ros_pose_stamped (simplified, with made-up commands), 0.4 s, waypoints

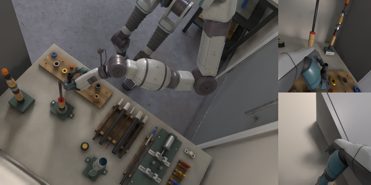R 586 -191 1483, 54 72 -43, 84 -48 25, 119, tips 21 -14 152, 30 130 154, 6 130 155. L 593 -51 786, 17 -71 -68, -98 -21 -3, 15, tips 24 -33 133, 26 -83 135, 9 -54 93. Camera 930 294 1957, -41 -4 -91, -62 74 25
right_pose: {position: {x: 0.5857, y: -0.1910, z: 1.4827}, orientation: {x: -0.694, y: -0.481, z: -0.508, w: 0.169}}
right_gripper: {position: 0.1190}
right_thumb: {thumb_x: 0.0213, thumb_y: -0.0136, thumb_z: 0.1519}
right_index: {index_x: 0.0299, index_y: 0.1296, index_z: 0.1536}
right_middle: {middle_x: 0.0058, middle_y: 0.1302, middle_z: 0.1545}
left_pose: {position: {x: 0.5933, y: -0.0509, z: 0.7862}, orientation: {x: 0.709, y: -0.580, z: 0.321, w: 0.242}}
left_gripper: {position: 0.0155}
left_thumb: {thumb_x: 0.0240, thumb_y: -0.0331, thumb_z: 0.1333}
left_index: {index_x: 0.0257, index_y: -0.0835, index_z: 0.1353}
left_middle: {middle_x: 0.0086, middle_y: -0.0544, middle_z: 0.0929}

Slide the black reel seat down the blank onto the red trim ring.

right_pose: {position: {x: 0.5854, y: -0.1912, z: 1.4830}, orientation: {x: -0.694, y: -0.481, z: -0.508, w: 0.170}}
right_thumb: {thumb_x: 0.0212, thumb_y: -0.0135, thumb_z: 0.1519}
left_pose: {position: {x: 0.5929, y: -0.0512, z: 0.7868}, orientation: {x: 0.709, y: -0.579, z: 0.321, w: 0.242}}
left_gripper: {position: 0.0087}
left_thumb: {thumb_x: 0.0240, thumb_y: -0.0375, thumb_z: 0.1330}
left_index: {index_x: 0.0261, index_y: -0.0779, index_z: 0.1352}
left_middle: {middle_x: 0.0086, middle_y: -0.0545, middle_z: 0.0934}
